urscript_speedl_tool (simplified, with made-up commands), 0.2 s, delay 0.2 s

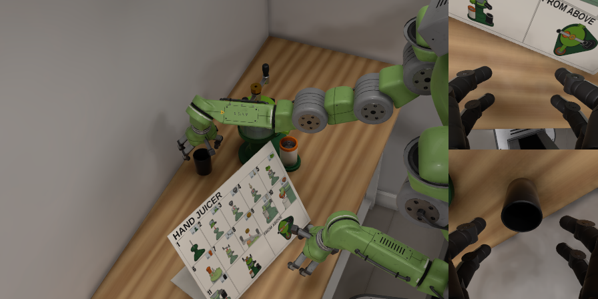R -193 1460 1352, -14 94 31, -90 1 -43, 84, tips 19 -50 147, 18 50 146, -18 50 147, -18 -50 147. L 101 1485 953, -36 87 32, 39 -17 90, 72, tips 19 44 146, 18 -44 147, -18 -44 147, -18 43 147. Base. Camera 1572, -6 74 67, 100 8 0

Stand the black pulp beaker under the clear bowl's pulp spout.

right: speedl(in_tool([0.000, 0.000, 0.000, 0.00, 0.00, 0.00]), a=5)
right: rq_move(85)
right: set_thumb([0.000, 0.000, 0.000])
right: set_index([0.000, 0.000, 0.000])
right: set_middle([0.000, 0.000, 0.000])
right: set_ring([0.000, 0.000, 0.000])
left: speedl(in_tool([0.000, 0.000, 0.000, 0.00, 0.00, 0.00]), a=5)
left: rq_move(110)
left: set_thumb([0.000, 0.000, 0.000])
left: set_index([0.000, 0.000, 0.000])
left: set_middle([0.000, 0.000, 0.000])
left: set_ring([0.000, 0.000, 0.000])
set_base([0.000, 0.000, 0.00])
